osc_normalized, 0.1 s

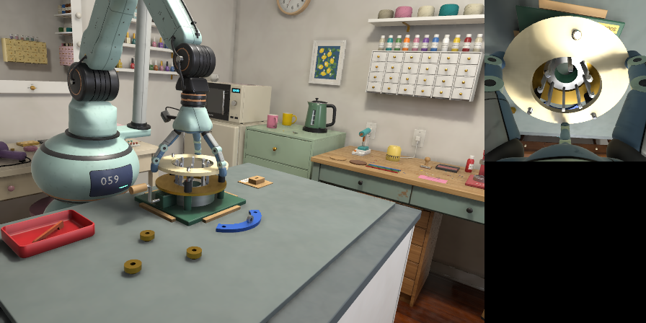R 452 -2 106, 1 0 -100, 39 92 1, 142, tips 0 -91 140, 80 46 140, -80 46 140. Base. Camera 1036 -553 334, -59 76 -25, 78 63 7

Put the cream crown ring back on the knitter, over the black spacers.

[0.000, 0.000, -0.032, 0.000, 0.000, 0.000, -1.00, 0.000, 0.001, 0.006, 0.000, 0.000, 0.000, 0.000, 0.000, 0.000, 0.000, 0.000, 0.000]
